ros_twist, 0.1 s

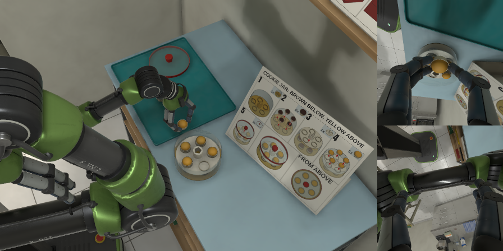R 276 -197 1496, 0 0 -100, 100 0 0, 126, tips 0 -75 146, 12 74 147, -12 74 147. L 581 254 941, 13 -24 -96, 88 48 0, 29, tips 0 24 145, 12 -22 147, -12 -23 146. Base. Camera 501 -460 2037, 8 54 -84, 99 -17 -2

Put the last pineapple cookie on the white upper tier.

right_twist: {linear: {x: 0.000, y: 0.000, z: 0.000}, angular: {x: 0.00, y: 0.00, z: 0.00}}
right_gripper: {position: 0.126}
right_thumb: {thumb_x: 0.000, thumb_y: 0.000, thumb_z: 0.000}
right_index: {index_x: 0.000, index_y: 0.000, index_z: 0.000}
right_middle: {middle_x: 0.000, middle_y: 0.000, middle_z: 0.000}
left_twist: {linear: {x: 0.096, y: -0.244, z: 0.000}, angular: {x: 0.09, y: 0.05, z: -0.32}}
left_gripper: {position: 0.015}
left_thumb: {thumb_x: 0.000, thumb_y: 0.000, thumb_z: 0.000}
left_index: {index_x: 0.000, index_y: 0.000, index_z: 0.000}
left_middle: {middle_x: 0.000, middle_y: 0.000, middle_z: 0.000}
cmd_vel: {linear: {x: 0.000, y: 0.000}, angular: {z: 0.00}}
